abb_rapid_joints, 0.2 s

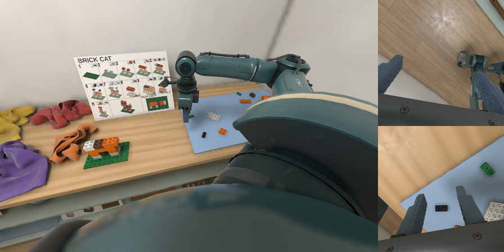R joints 80 74 -78 118 89 -94 4, 384 -329 108, 0 0 -100, 64 -77 0, 46. L joints 19 103 -6 107 106 -99 16, 336 469 225, 0 0 -100, 0 -100 0, 110. Torso joints 355. Base. Head -44 46. Camera 87 -56 463, 50 -48 -72, -69 -72 0
T_ROB_R: MoveAbsJ [80.2,74.1,-77.7,118.3,88.9,-93.7,4.4], vmax, fine, tool0;
T_ROB_R: g_MoveTo 45.6;
T_ROB_L: MoveAbsJ [19.0,103.5,-6.0,107.5,106.4,-98.7,15.7], vmax, fine, tool0;
T_ROB_L: g_MoveTo 110.0;
Set_torso [354.5];
Set_base [0.0,0.0,0.0];
Set_head [-43.9,46.2];

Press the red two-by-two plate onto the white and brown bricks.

T_ROB_R: MoveAbsJ [78.1,83.7,-77.1,118.4,89.2,-91.4,-1.3], vmax, fine, tool0;
T_ROB_L: MoveAbsJ [18.9,103.5,-5.9,107.5,106.4,-98.7,15.7], vmax, fine, tool0;
Set_base [0.1,0.1,0.0];
Set_head [-43.8,46.2];
